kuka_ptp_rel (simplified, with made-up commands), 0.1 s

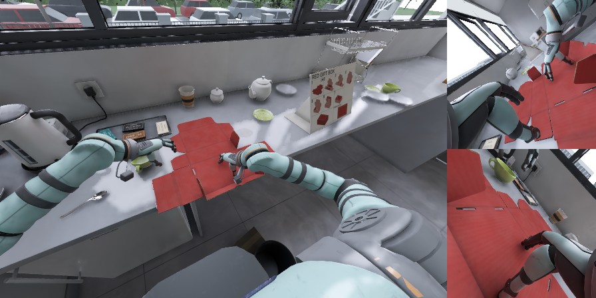R joints 18 53 -26 127 54 -82 60, 430 -224 863, 6 0 -100, 96 28 5, 81, tips 11 -11 103, 18 89 104, 4 89 106. L joints 58 39 -48 98 89 -54 6, 509 -11 955, 8 -32 -95, -39 86 -32, 56, tips 13 -6 105, 18 -74 105, 4 -75 105. Torso joints 255. Base. Head -25 42. Camera 125 -36 1380, 59 -31 -74, -42 -91 5

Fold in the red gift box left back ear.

R: PTP_REL {A1 -2.72, A2 -0.18, A3 0.92, A4 1.68, A5 -5.06, A6 3.36, A7 -0.80}
R: GRIP(71.2)
L: PTP_REL {A1 -2.39, A2 -1.59, A3 1.71, A4 -2.65, A5 1.84, A6 3.19, A7 -9.63}
L: GRIP(47.7)
L: SET_thumb({thumb_x 0.9, thumb_y -10.3, thumb_z 0.0})
L: SET_index({index_x -1.0, index_y 6.8, index_z 0.7})
L: SET_middle({middle_x 0.0, middle_y 1.8, middle_z 0.3})
